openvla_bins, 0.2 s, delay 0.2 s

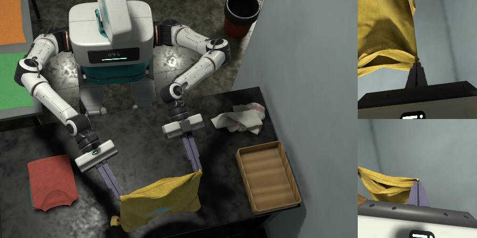R -187 240 1460, 52 85 -9, -84 49 -24, 2. L 60 160 1517, 32 95 -3, 93 -31 22, 2. Base. Camera 1882, 7 -43 -90

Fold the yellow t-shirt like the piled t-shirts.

135 127 140 131 126 121 0 136 127 140 133 127 129 0 128 128 128
